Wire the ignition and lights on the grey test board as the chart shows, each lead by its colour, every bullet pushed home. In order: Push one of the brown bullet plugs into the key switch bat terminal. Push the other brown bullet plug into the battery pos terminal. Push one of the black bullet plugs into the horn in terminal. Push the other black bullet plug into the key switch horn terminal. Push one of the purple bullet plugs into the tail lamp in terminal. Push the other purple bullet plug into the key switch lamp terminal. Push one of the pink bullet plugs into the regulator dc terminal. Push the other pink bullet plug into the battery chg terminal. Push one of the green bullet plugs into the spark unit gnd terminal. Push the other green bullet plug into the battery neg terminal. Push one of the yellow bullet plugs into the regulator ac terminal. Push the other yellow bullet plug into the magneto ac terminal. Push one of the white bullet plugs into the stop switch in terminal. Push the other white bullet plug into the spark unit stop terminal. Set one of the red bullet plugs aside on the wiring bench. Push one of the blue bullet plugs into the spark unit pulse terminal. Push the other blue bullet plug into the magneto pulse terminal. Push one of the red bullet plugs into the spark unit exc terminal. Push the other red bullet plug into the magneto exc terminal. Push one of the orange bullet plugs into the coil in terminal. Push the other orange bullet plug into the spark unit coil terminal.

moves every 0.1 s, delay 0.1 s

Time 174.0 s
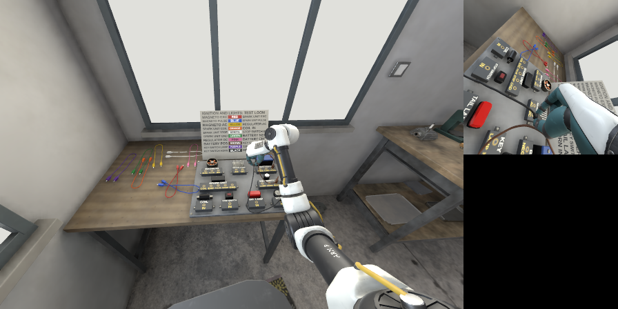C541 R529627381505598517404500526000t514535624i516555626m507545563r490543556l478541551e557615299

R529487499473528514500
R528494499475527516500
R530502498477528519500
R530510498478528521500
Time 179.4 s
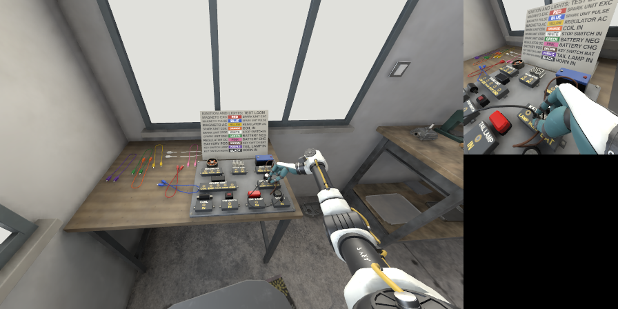C541 R552653378437572470458501591000t515535624i517555626m507545563r490543556l478541551e581611293

R502504498t503527490i505474488
Rt502525490i504475488
R502504498t502525491i504476489
hold
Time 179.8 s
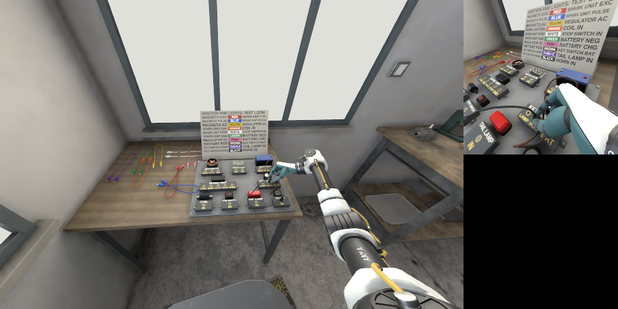C541 R552653378437572470458501591001t515534625i516555626m507545563r490543556l478541551e581611293

Rt503524491i504477490
hold
hold
R502501500500500500500i504477490
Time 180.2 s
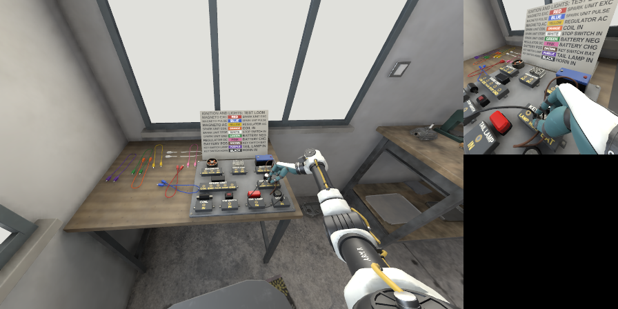C541 R552653378437572470458502591001t515534625i516555626m507545563r490543556l478541551e581611293

hold
hold
hold
R501501499
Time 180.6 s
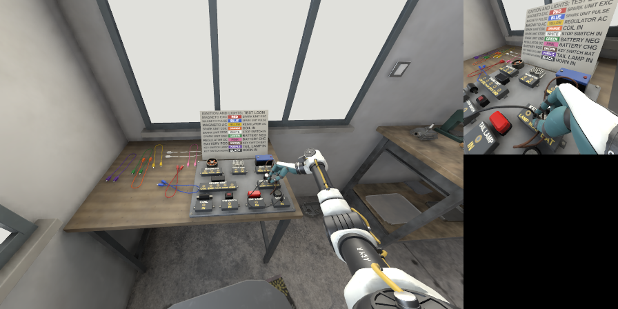C541 R552653378437572470458502591001t515534625i517555626m507545563r490543556l478541551e580611293

hold
hold
R502501500
hold
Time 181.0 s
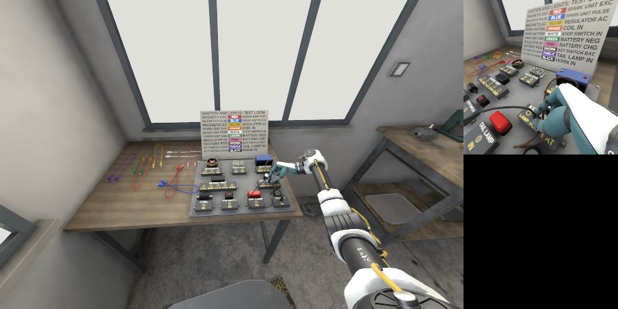C541 R552653378438572470458502591001t515534625i517555626m507545563r490543556l478541551e581611292

R501501499
hold
hold
hold
